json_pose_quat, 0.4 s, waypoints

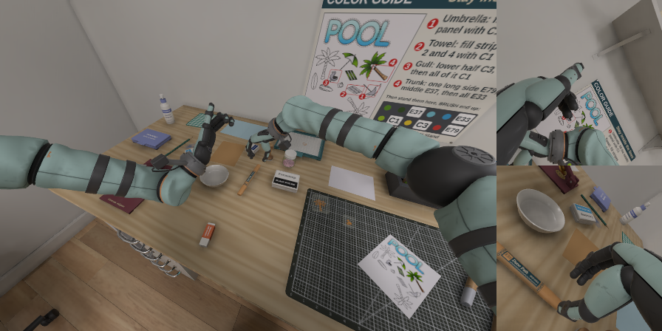R 704 -32 61, 0 0 -100, 46 89 0, 31, tips 12 17 105, 20 61 106, 6 61 105. L 606 33 241, -1 -89 46, -99 -7 -15, 0, tips 55 -80 67, 19 -57 83, 4 -59 87. Base. Head 0 23. Camera 276 1 431, 72 0 -69, 0 -100 0
{"right": {"position": [0.704, -0.032, 0.061], "rotation": [0.003, -0.237, -0.972, 0.000], "gripper": 0.031, "thumb": [0.012, 0.017, 0.105], "index": [0.020, 0.061, 0.106], "middle": [0.006, 0.061, 0.105]}, "left": {"position": [0.606, 0.033, 0.241], "rotation": [0.553, 0.332, -0.400, 0.651], "gripper": 0.000, "thumb": [0.055, -0.080, 0.067], "index": [0.019, -0.057, 0.083], "middle": [0.004, -0.059, 0.087]}, "base": [0.000, 0.000, 0.000], "head": [0.001, 0.400]}

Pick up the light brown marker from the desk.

{"right": {"position": [0.701, -0.029, 0.009], "rotation": [0.001, -0.234, -0.972, 0.000], "gripper": 0.032, "middle": [0.006, 0.061, 0.106]}, "left": {"position": [0.605, 0.033, 0.241], "thumb": [0.054, -0.081, 0.067], "middle": [0.004, -0.059, 0.088]}, "base": [0.000, 0.000, 0.001]}
